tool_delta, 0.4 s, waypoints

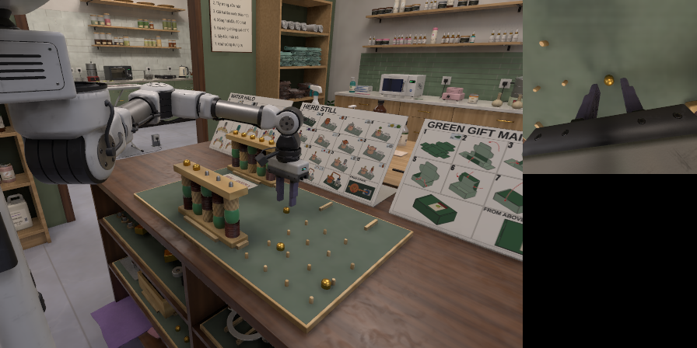R 74 374 774, 0 100 0, -69 0 72, 36. Base. Camera 431, 0 36 93, 100 -1 0

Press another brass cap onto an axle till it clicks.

R503499527500500500500 B500500500
